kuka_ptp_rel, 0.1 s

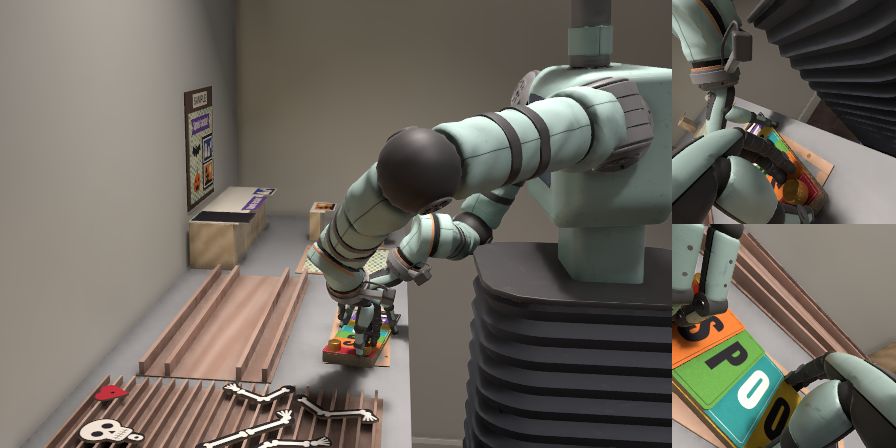R joints 25 15 -59 113 29 -123 115, 358 -21 9, 3 0 -100, 99 -16 3, 81, tips 12 -8 104, 17 85 105, 3 85 105. L joints 75 57 -100 108 123 -36 -55, 357 117 32, 0 -1 -100, 27 96 -1, 31, tips 13 -17 105, 20 -61 106, 5 -61 106. Torso joints 281. Base. Camera 317 1202 505, 8 -97 -25, -100 -9 2

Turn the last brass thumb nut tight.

R: GRIP(66.0)
R: SET_index({index_x 1.2, index_y 0.5, index_z 0.0})
L: PTP_REL {A1 2.08, A2 0.41, A3 -3.41, A4 1.69, A5 -6.68, A6 5.67, A7 7.38}
L: GRIP(31.5)
